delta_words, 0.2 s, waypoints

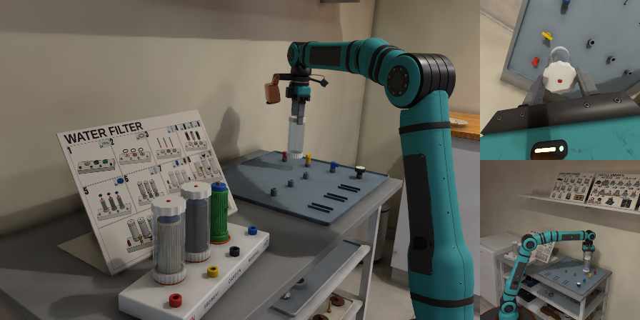R 213 271 1453, 0 100 0, 17 0 -99, 58. Camera 461, 1 28 96, 100 -4 0

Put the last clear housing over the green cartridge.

R left 10 up 32 near 26 tipaway 0 close 6
